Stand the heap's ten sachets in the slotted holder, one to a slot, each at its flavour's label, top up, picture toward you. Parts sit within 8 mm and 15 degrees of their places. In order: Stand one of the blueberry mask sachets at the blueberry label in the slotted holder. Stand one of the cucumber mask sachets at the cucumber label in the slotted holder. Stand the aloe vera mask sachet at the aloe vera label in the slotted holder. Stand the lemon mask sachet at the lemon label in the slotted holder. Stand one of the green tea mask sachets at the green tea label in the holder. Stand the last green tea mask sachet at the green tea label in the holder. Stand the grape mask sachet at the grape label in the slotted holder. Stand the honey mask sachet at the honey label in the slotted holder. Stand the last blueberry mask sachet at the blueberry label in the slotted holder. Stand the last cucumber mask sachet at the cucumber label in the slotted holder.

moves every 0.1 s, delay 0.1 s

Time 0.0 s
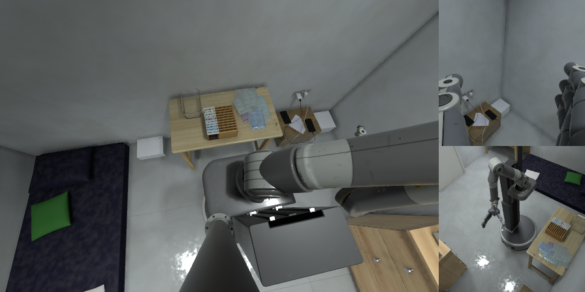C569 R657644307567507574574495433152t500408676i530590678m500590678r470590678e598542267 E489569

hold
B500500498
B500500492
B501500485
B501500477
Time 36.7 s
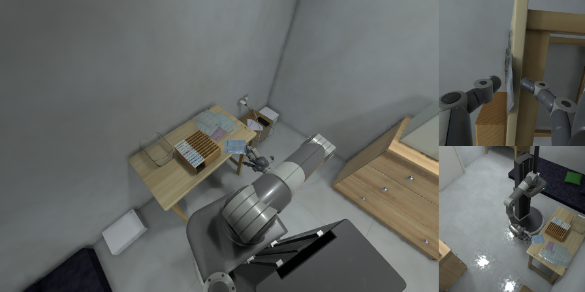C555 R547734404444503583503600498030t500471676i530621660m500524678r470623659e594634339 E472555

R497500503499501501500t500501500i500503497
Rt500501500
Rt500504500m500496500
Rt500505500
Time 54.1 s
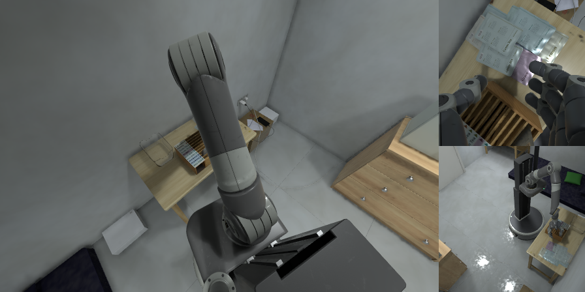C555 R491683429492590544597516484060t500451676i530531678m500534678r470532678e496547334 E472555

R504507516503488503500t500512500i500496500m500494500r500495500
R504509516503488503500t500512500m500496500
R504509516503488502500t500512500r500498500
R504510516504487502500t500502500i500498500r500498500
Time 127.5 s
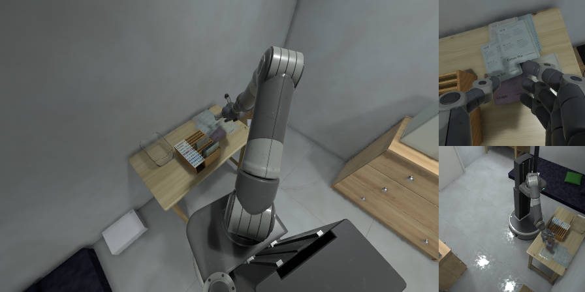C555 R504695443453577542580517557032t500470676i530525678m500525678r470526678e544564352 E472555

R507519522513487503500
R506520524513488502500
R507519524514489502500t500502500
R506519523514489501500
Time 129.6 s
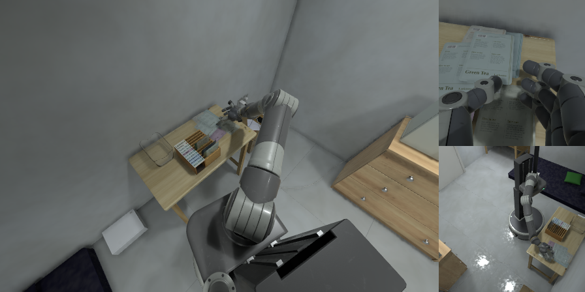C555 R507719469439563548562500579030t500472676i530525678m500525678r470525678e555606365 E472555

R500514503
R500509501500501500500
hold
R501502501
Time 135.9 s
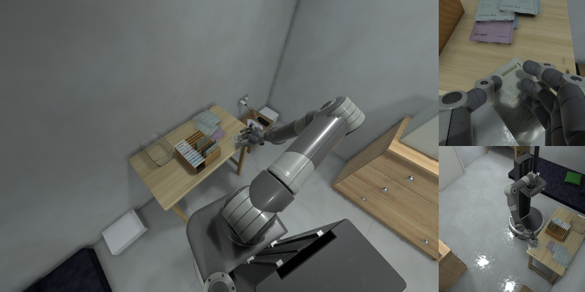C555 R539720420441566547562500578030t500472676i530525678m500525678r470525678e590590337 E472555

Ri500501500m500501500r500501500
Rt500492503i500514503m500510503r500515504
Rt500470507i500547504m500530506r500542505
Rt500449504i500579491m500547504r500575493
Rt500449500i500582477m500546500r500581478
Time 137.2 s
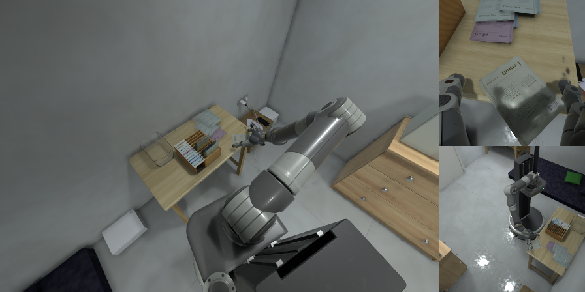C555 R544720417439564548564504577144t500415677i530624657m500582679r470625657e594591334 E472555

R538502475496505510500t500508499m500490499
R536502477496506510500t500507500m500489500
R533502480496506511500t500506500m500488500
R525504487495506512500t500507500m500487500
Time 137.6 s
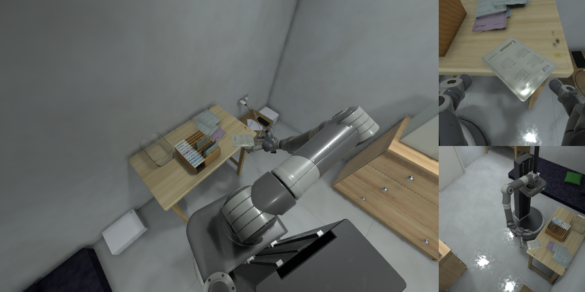C555 R560721407434557549569518570121t500425676i530624657m500569678r470625657e600594327 E472555

R516505493494507513500t500507499m500488500
R509505498494508515500t500508499m500488500
R506505501494508516500t500508499m500488500
R505505502494509515500t500509500m500488500
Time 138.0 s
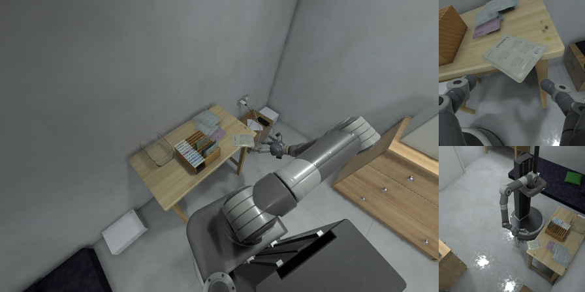C555 R567723404429547552570540560099t500433676i530624657m500555678r470625657e603603326 E472555

R504505503494509515500t500509500m500488500
R504505502494509516500t500510500m500488500
R504506502494509516500t500510500m500488500
R503506502494509515500t500510500m500488500
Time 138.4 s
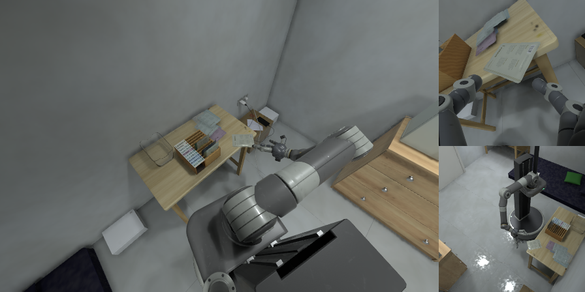C555 R569725405426535558565561545075t500442676i530624657m500541678r470625657e605612325 E472555

R503505502494509515500t500511500m500488500
R503505501494509515500t500512500m500494500
R502507500494509515500t500512500m500495500
R500507500494509516500t500512500m500496500
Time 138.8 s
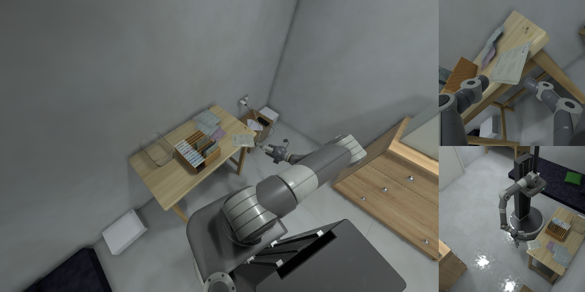C555 R570727406428524564553579530052t500454676i530624657m500529678r470625657e606621324 E472555

R499508500494509516500t500512500
R499508500494509515500t500512500m500498500
R498509500494509515500t500501500m500497500
R498508500494509516500t500500499i500496503m500497499r500498502
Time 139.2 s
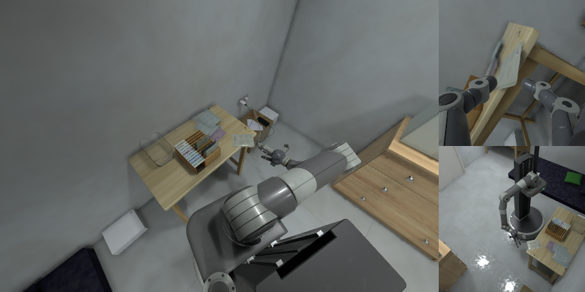C555 R570730407432514572536592515035t500467676i530624657m500526678r470625657e606629322 E472555

R498508500494509515500t500501500i500500499m500499500r500499500
R497507501495508514500t500504499i500498501m500498499r500498501
R494506503495507513500t500504500i500498502r500498502
R491505508496506510500i500498502r500499500
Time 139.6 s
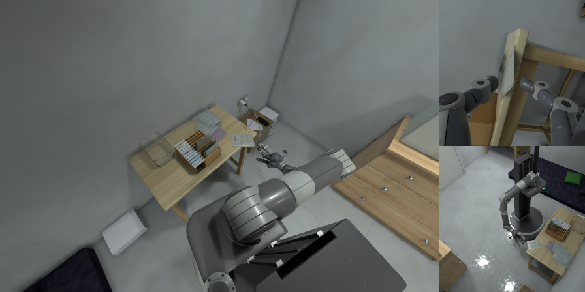C555 R569733407439506579515599504032t500468675i530622658m500523677r470620661e606636321 E472555

R488502514497504506500t500500501i500503498m500502501r500506495
R485501517498503504500t500501500i500501500m500499500r500504496
R484500518499502503500t500502500i500503497m500503501r500506494
R483500518499502503500i500499500m500499500r500503497
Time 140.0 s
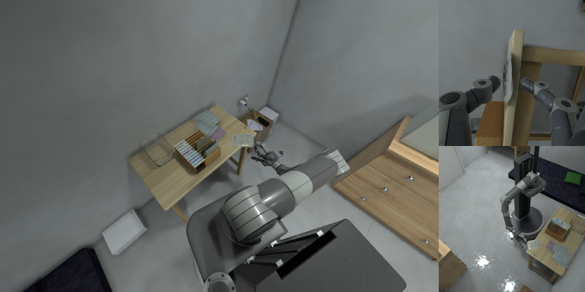C555 R563734413443504582505600499031t500469676i530624658m500523678r470620661e603639325 E472555

R485500517498502503500i500497503r500502498
R490500511t500502500i500502499m500502500r500505496
hold
Rr500505496
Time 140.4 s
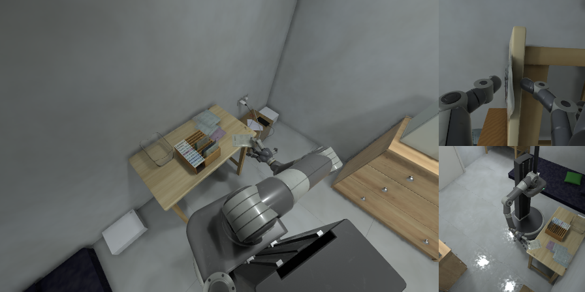C555 R558734419445503583502600497029t500471676i530624658m500524678r470620662e601639328 E472555

Rt500503500m500496500r500504496
Rt500504500
Rt500504500
Rt500504500m500496500
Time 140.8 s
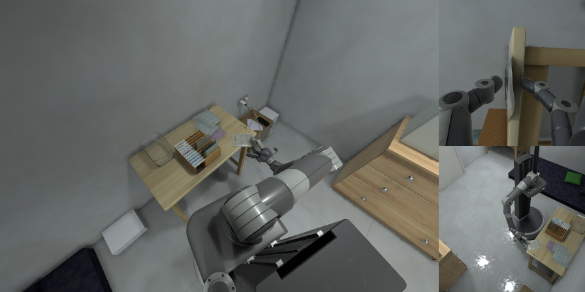C555 R558734419445503583502600497024t500474676i530624658m500522678r470624657e601639328 E472555

Rt500504500m500496500
Rt500504500m500496500
Rt500504500m500496500
Rt500504500m500496500
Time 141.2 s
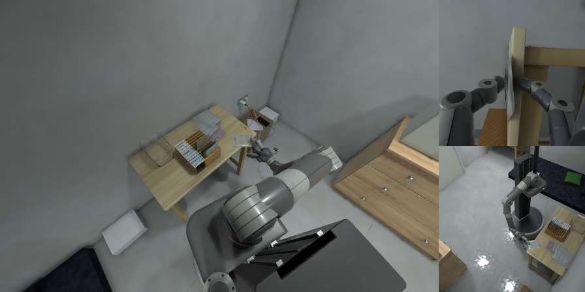C555 R558734419445503583502600497016t500479675i530624658m500518678r470625657e601639328 E472555

Rt500504500m500496500
Rt500504500m500496500
Rt500504500m500496500
Rt500504500m500496500
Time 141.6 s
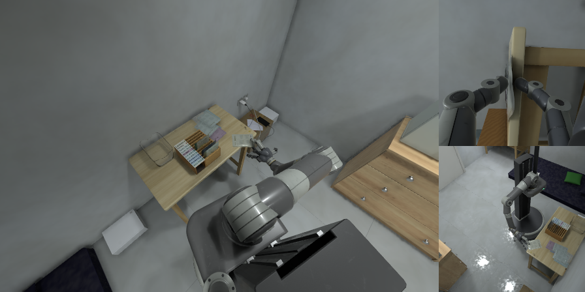C555 R558734419445503583502600497007t500483675i530624658m500513678r470625657e601639328 E472555

Rt500504500m500495500
Rt500504500m500495500
Rt500504500m500495500
Rt500505500m500494500
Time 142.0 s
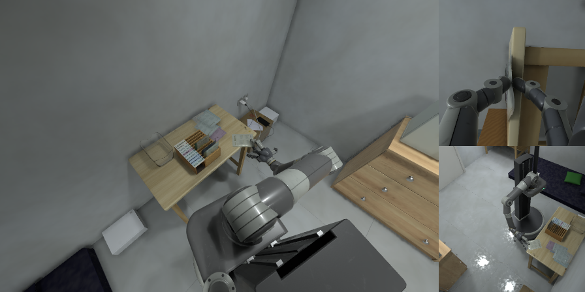C555 R558734419445503583502600497001t500486676i530624658m500510679r470625657e601639328 E472555

Rm500493499
Rt500503499m500495498
Rt500505498i500499501m500492497r500496503
Ri500498502r500495505
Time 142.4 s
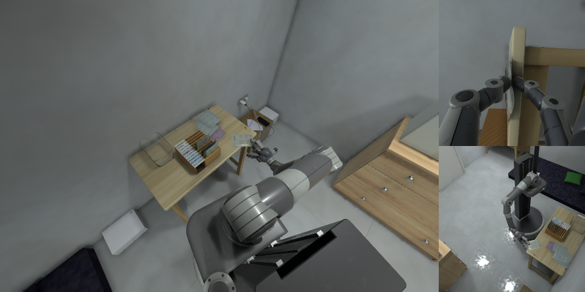C555 R558734419445503583502600497000t500487677i530624658m500510680r470625657e601639328 E472555

Ri500497503r500495505
Rr500495504
Ri500498502r500498502
hold
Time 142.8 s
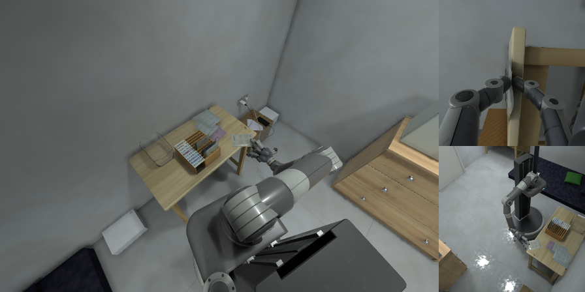C555 R558734419445503583502600497000t500487677i530621661m500510680r470618663e601639328 E472555

Ri500499501r500498501
Rr500500499
R500496500499501499500r500500499
R500489500497501497500r500499500
R499482500495500495500r500499501
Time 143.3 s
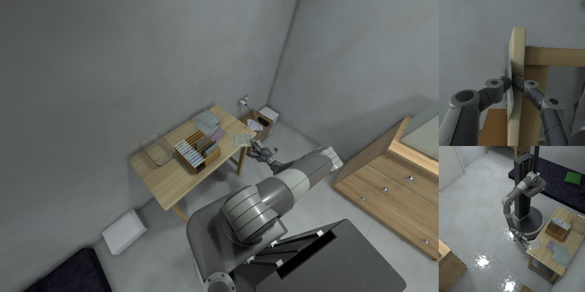C555 R558733419445505584503600496000t500487677i530619662m500510680r470618662e602635328 E472555

R498477501492500494500m500493497
R497472502489500493500i500501499
R496467502488499491500e494435506
R494466502486498490500e486430507
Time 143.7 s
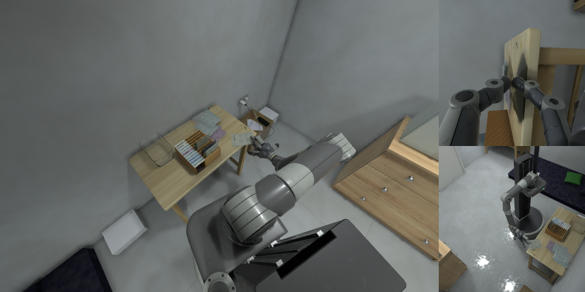C555 R558723420447522582513598482000t500487677i530619662m500510680r470617663e601611331 E472555

R493467503485498491500r500501500
R489467505485497491500
R487467506485497490500
R485465507485497488500r500502498
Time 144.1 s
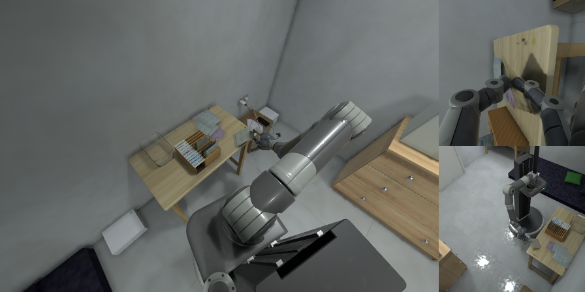C555 R554709421450546573527589462000t500487677i530618663m500510680r470618663e587581336 E472555

R481465508486496487500
R478464509488497486500
R477463510489498485500
R475463510491498484500
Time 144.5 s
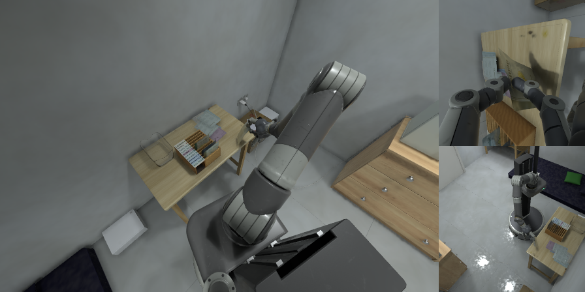C555 R546694423459569560545572448000t500487677i530618663m500510680r470617664e563556336 E472555

R474464511493498483500
R474466510495499483500
R478473509497500486500
R482479507499500488500
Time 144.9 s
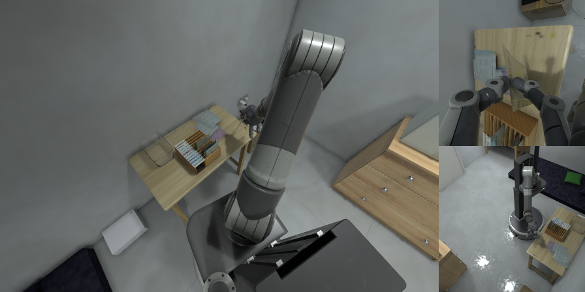C555 R535679427476582552562554443000t500487677i530618663m500510680r470616664e541543332 E472555

R484481507499500489500
R484483506500500490500
R485486505501500492500
R488489504501501493500
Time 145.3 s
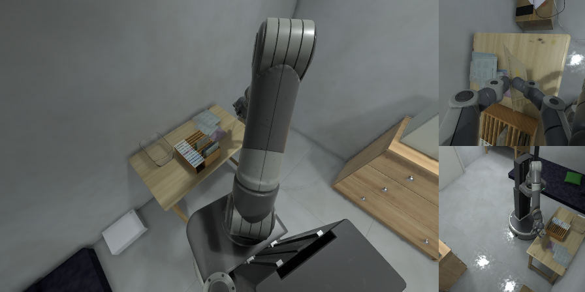C555 R529671430489585552569544443000t500487677i530618663m500510680r470616664e526538328 E472555

R488489505500501492500
R487489505500501492500
R486489504501501493500
R487490504501502493500
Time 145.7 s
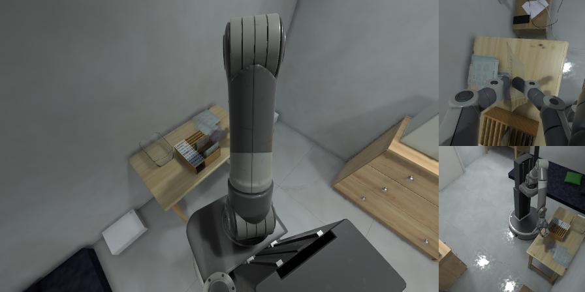C555 R524666431499585553573537442000t500487677i530618663m500510680r470616664e511537326 E472555

R487491504502502493500
R484492505502501492500
R486492504501501492500
R485492505501502492500
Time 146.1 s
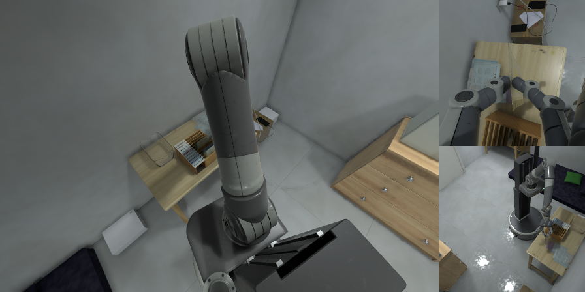C555 R518662433509583555576530442000t500487677i530618663m500510680r470616664e493540322 E472555

R483492506502502492500
R481492507503502491500
R480492506503503491500
R478491507503503490500
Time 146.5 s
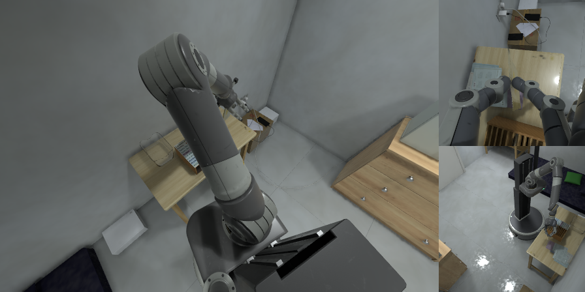C555 R511658436520580557577523440000t500487677i530618663m500510680r470616664e471548317 E472555

R472491509503504489500t500504499e441541484
R466490512504504487500e442549483
R464490513505505486500e446555483
R466491512505505487500
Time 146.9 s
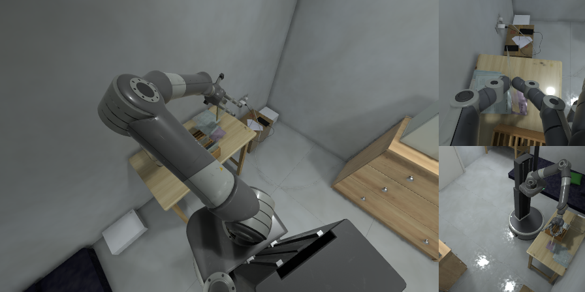C555 R498653440536572559577513437000t500487677i530618663m500510680r470616664e448568310 E472555

R471493510504504489500
R478496507503503492500
R487498504502502495500
hold
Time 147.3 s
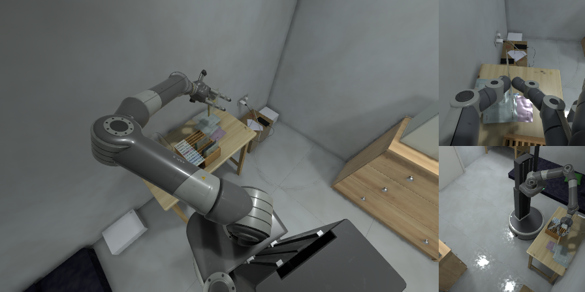C555 R486650444549562561574506433000t500487677i530618663m500510680r470616664e437585307 E472555

R500500501500500499500
hold
hold
hold
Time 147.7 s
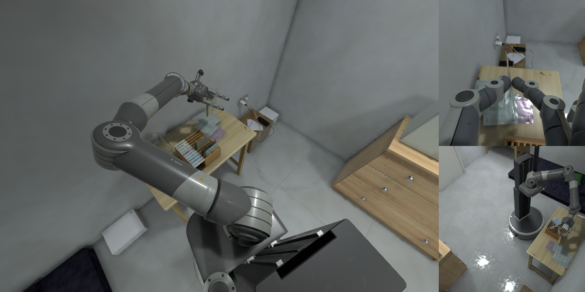C555 R486650444551562561574505433000t500487677i530618663m500510680r470616664e437586307 E472555

hold
hold
hold
hold
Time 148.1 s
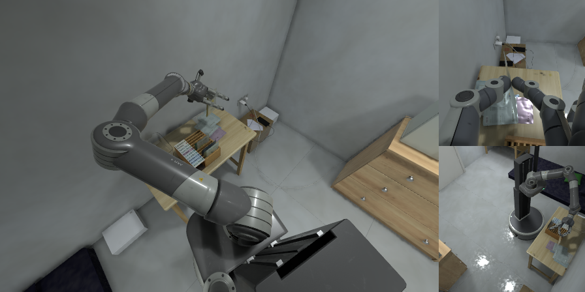C555 R486650444550562561574505433000t500487677i530618663m500510680r470616664e437586307 E472555

hold
R496501496499503501500
R491502492499506501500
R485503488499507501500
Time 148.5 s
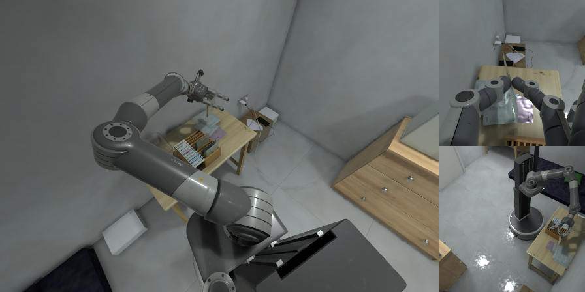C555 R484650443552563558572505431000t500487677i530618663m500510680r470616664e435588306 E472555

R482505484498508501500
R478506481498507501500
R475507478498507501500
R471508475498507502500
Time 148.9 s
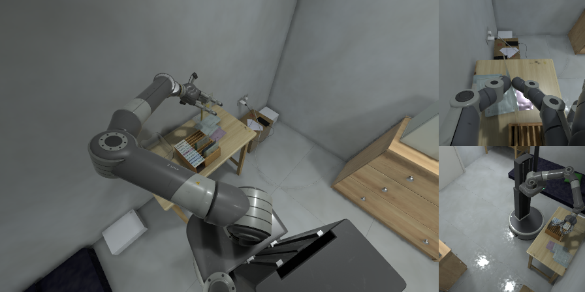C555 R476653435557565551564505423000t500487677i530618663m500510680r470616664e432593301 E472555

R471508473498507501500
R472508474499505501500
R474508476499503501500
R477507478
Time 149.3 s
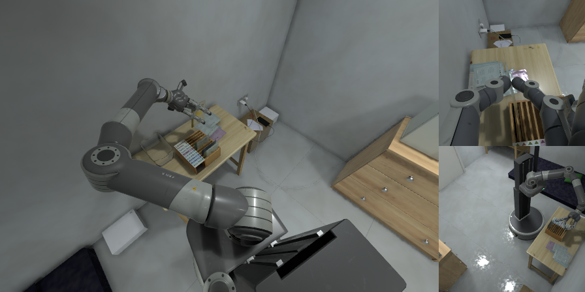C555 R464656423559567545557505418000t500487677i530618663m500510680r470616664e429597293 E472555

R481505482
R486504486
R490503491
R495502495
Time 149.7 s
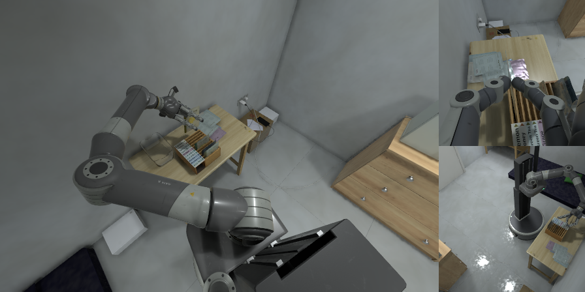C555 R456659416559567545557504418000t500487677i530618663m500510680r470616664e428599288 E472555

hold
hold
hold
hold
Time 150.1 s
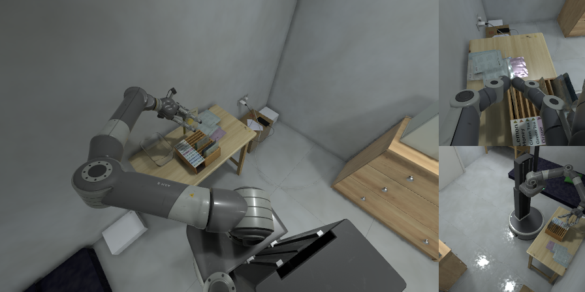C555 R455659415559567544557504418000t500487677i530618663m500510680r470616664e428599287 E472555

hold
hold
hold
R499503500500501500500
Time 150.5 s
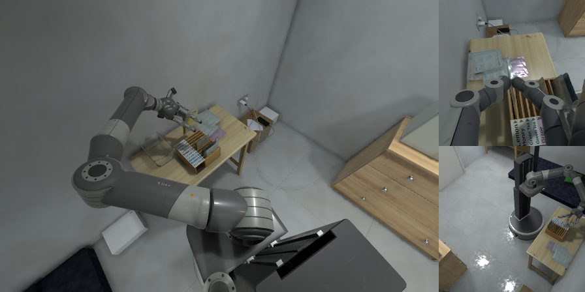C555 R455659415559567544557504418000t500487677i530618663m500510680r470616664e428599287 E472555

R499507500500502500500
R500510500500503499500
R499511500500503500500
R499512499500502500500
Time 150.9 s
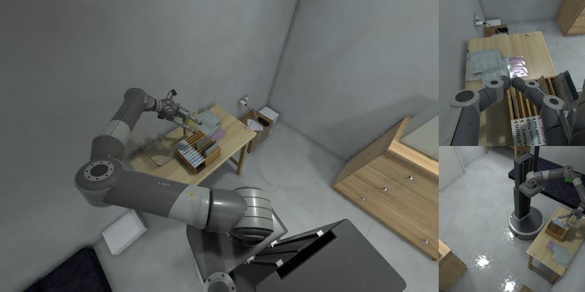C555 R455662415561567542554504416000t500487677i530618663m500510680r470616664e427602289 E472555

R500512499500501500500
R500511500
R500509500
R500508500
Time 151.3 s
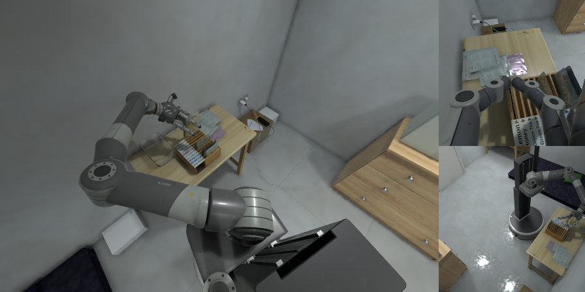C555 R455667415562567541553504415000t500487677i530618663m500510680r470616664e427605290 E472555

R500508500
R500509500
R500509500
R502507501
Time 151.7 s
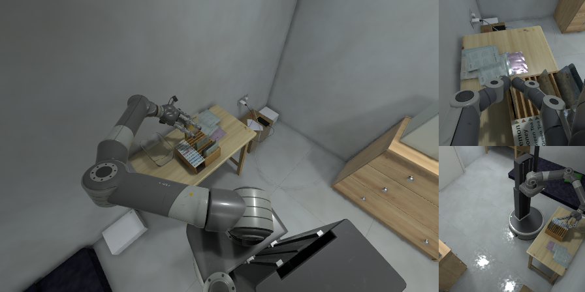C555 R455671415562567541553504415000t500487677i530618663m500510680r470616664e427607290 E472555

R504505503
R505504505
R505503505
R504503504
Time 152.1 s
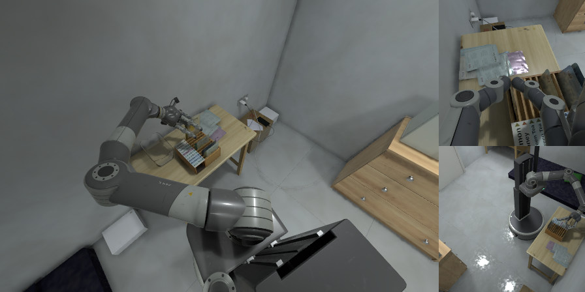C555 R456674416562567541553504415000t500487677i530618663m500510680r470616664e427608292 E472555

R503504502
R501506501
R500507499
R499509497
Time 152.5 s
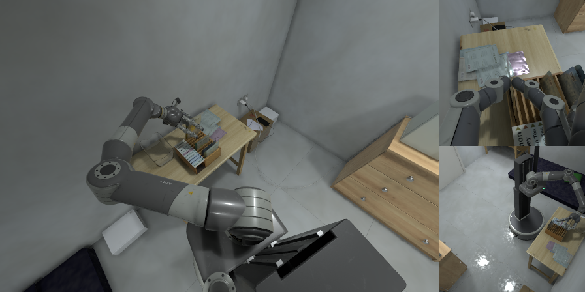C555 R457676417562567541553504415000t500487677i530618663m500510680r470616664e427610292 E472555

R498510496
R495511494
R493512492
R496508494
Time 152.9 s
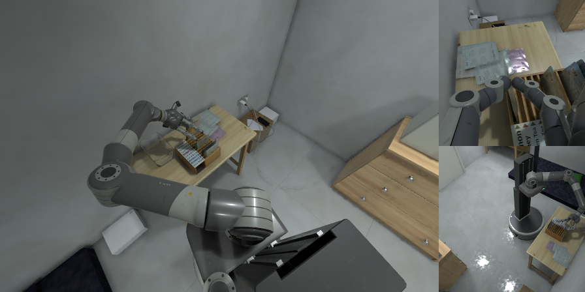C555 R455680415562567541553504415000t500487677i530618663m500510680r470616664e426613290 E472555

hold
hold
hold
hold
